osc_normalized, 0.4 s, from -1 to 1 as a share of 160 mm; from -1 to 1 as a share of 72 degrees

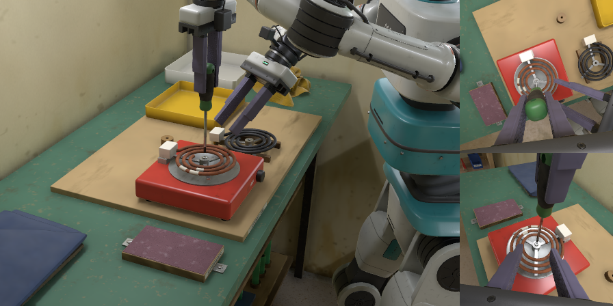R 468 13 166, 60 38 -70, 53 -85 0, 50. L 518 43 269, 1 -1 -100, -57 -82 1, 33. Base. Camera 510 1202 714, -4 -89 -46, -100 2 4

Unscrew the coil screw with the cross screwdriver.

[0.000, 0.000, 0.000, 0.000, 0.000, 0.000, 0.22, -0.002, -0.005, -0.080, 0.000, 0.000, 0.057, 1.00, 0.000, 0.000, 0.000]
